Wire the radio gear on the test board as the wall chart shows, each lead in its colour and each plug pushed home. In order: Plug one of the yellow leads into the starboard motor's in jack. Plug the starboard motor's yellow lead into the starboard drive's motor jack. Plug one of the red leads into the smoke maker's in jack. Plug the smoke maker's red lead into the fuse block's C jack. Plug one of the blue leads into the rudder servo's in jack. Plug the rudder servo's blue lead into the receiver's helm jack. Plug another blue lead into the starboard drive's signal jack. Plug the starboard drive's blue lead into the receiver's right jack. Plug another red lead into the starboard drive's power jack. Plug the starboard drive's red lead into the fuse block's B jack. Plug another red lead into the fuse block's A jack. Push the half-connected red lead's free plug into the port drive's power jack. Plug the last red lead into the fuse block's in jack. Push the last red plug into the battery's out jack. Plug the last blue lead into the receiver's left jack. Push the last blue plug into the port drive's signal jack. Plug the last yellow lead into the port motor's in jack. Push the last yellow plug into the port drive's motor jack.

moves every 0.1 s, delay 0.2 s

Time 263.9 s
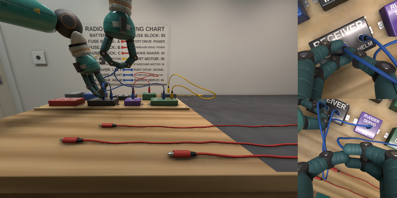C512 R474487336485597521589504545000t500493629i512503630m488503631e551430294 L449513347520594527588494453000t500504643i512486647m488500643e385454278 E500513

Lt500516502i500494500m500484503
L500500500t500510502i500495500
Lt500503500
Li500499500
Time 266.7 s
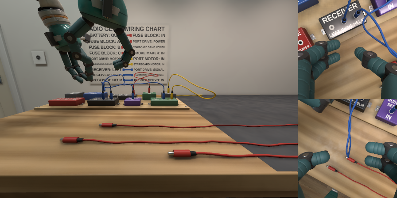C512 R469486315472591532587511548050t500466631i512533632m488533632e558423291 L443496335520594527588494453022t500520645i512481647m488481646e378446268 E500513

R500482496
R500480498
R500483499
R500492500
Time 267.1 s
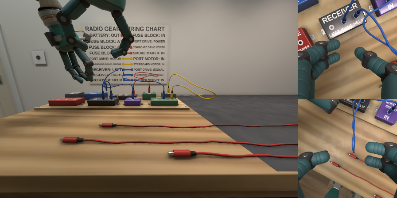C512 R469479313471591531587511548050t500466631i512533632m488533632e559420289 L443496335520594527588494453022t500520645i512481647m488481646e378446268 E500513

hold
hold
hold
R502500498501492498500t500504498i500496498m500496498 L506479495501501498500t500502500i500498500m500498500e500490496
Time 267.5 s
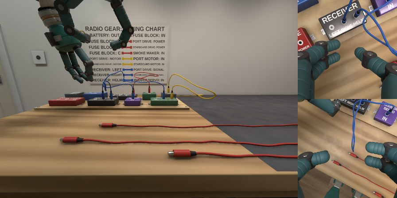C512 R469476313471591531587511548050t500466631i512533632m488533632e559419288 L443496335520594527588494453022t500520645i512481647m488481646e378446268 E500513

R505500496501485496500t500512498i500488498m500488498e506502501 L513460489502502495500
R507500496501483495500e507502501 L520461484503503494500
R506501496501482495500t500511500i500488500m500488500e507504502 L526473480503503494500
R505502496500482495500t500500499i500500499m500500499 L533485475503503494500
